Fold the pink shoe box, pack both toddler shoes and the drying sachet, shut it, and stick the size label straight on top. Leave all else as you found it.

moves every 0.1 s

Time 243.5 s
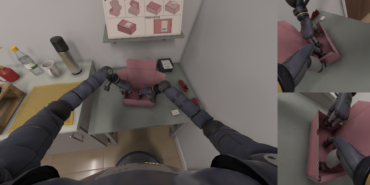C554 R513665353500600501414499550060t513510623i524584625m507586625r490541565l479539558e584617280 L477657357494600500400494505003t513465623i523447623m506446622r490456555l478459551e417599295 E497554

L500510501498499500500t503477491i499506497m500503499
L500514501t503482494i499503499m500501501
L499517501498500500500t502485496i500501500m500499502
L499520501t503487496i500500501m500499500
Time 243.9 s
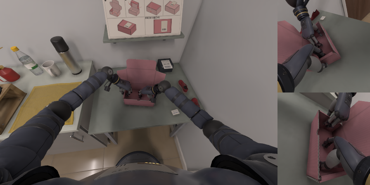C554 R513665353500600502414499550059t513511623i524585625m506587625r490541565l479539558e583618281 L477658358495600501400495505006t513467624i522447623m506445623r490457554l478459551e418600296 E497554

L499523500t503488497i500499500m500499500
L498526500t502489497m500498500
L497529500496499501500t502489497i501498500m500498501
L496530500t502489497i501498501r500500504
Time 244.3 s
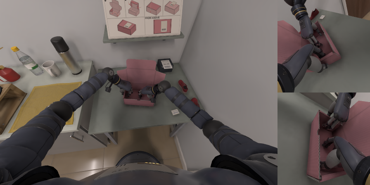C554 R513665354500600502414499551059t512512623i524585625m506587625r490541565l479539558e583618282 L478660359494600503400494505011t514470625i523445624m506443624r490458551l478459551e418600296 E497554

L495529499m500499501
Lt501488498r499500506l501500501
Lt501488497m500499500r499500507
hold
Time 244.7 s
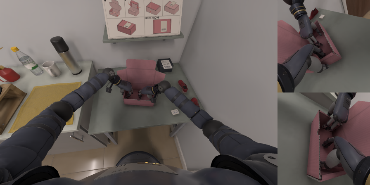C554 R513665353500600502414499551059t512512623i524585625m506588625r490541565l479539558e583618282 L478660359494600504400493506014t514473625i523444624m506442624r490458551l478459551e418600296 E497554

R500504505499500500500 L499504505499500500500t501487497l501500501
Lr500500507
R500504504
Rt500501500 Ll501501501
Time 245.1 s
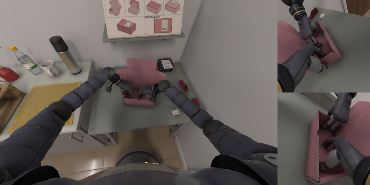C555 R513665353500600501414499551061t515508624i524585625m506585625r490541565l479539558e583617280 L478659358493600506400493506012t515471625i523444624m506442624r490457554l478459552e418600294 E497554

hold
L500507500i500499500r500501504
hold
R501506500 L499509500
R503512498499500500500 L497519497495499499500
